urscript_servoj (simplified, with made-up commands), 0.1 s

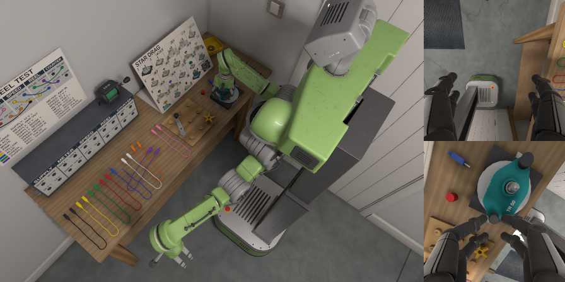R joints -8 -18 53 73 127 139 -74, 454 -144 83, 0 1 -100, -87 -48 0, 23, tips 19 -20 147, 18 20 147, -18 19 146, -18 -19 147. L joints 80 -21 68 70 112 158 -148, 151 567 152, 1 -1 -100, 100 0 1, 126, tips 18 74 147, 18 -74 147, -18 -74 147, -18 74 147. Torso joints 782. Base. Camera -26 639 1309, 26 -39 -88, -79 -62 4
right: servoj([-0.1353, -0.3079, 0.9263, 1.2784, 2.2169, 2.4295, -1.2994])
right: rq_move(208)
right: set_thumb([0.019, -0.020, 0.147])
right: set_index([0.018, 0.020, 0.147])
right: set_middle([-0.018, 0.019, 0.146])
right: set_ring([-0.018, -0.019, 0.147])
left: servoj([1.3903, -0.3690, 1.1817, 1.2149, 1.9542, 2.7550, -2.5819])
left: rq_move(0)
left: set_thumb([0.018, 0.074, 0.147])
left: set_index([0.018, -0.074, 0.147])
left: set_middle([-0.018, -0.074, 0.147])
left: set_ring([-0.018, 0.074, 0.147])
set_torso([0.782])
set_base([0.000, 0.000, 0.0000])

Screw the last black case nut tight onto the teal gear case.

right: servoj([-0.1204, -0.3787, 1.0310, 1.2183, 2.2462, 2.3878, -1.8166])
right: rq_move(207)
set_base([0.000, 0.000, 0.0001])
